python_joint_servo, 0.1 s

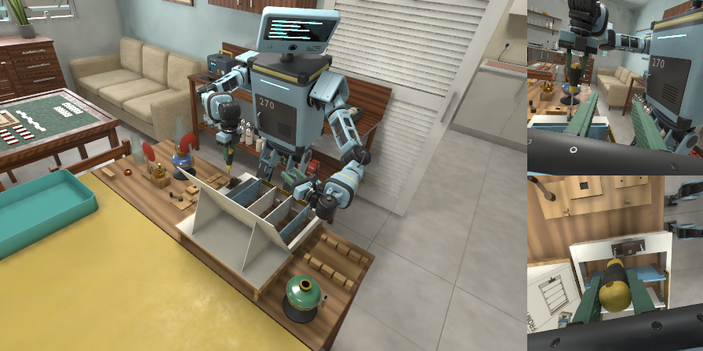R joints 93 -3 -73 68 -105 103 152, 488 60 256, 0 -1 -100, -99 -11 0, 33. L joints 56 52 -42 60 -24 108 -94, 436 340 280, -27 -96 8, -96 27 -2, 46. Torso joints 502. Base. Camera 1250 805 942, -65 -47 -59, -63 78 7
right.servo_j([1.626, -0.049, -1.281, 1.185, -1.827, 1.792, 2.649])
right.gripper.move(0.033)
left.servo_j([0.980, 0.905, -0.728, 1.046, -0.417, 1.892, -1.649])
left.gripper.move(0.046)
torso.move(0.502)
base.move(0.000, 0.000, 0.000)

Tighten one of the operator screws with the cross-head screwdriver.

right.servo_j([1.643, -0.050, -1.281, 1.182, -1.812, 1.796, 2.537])
right.gripper.move(0.000)
left.servo_j([0.979, 0.906, -0.727, 1.049, -0.416, 1.891, -1.649])
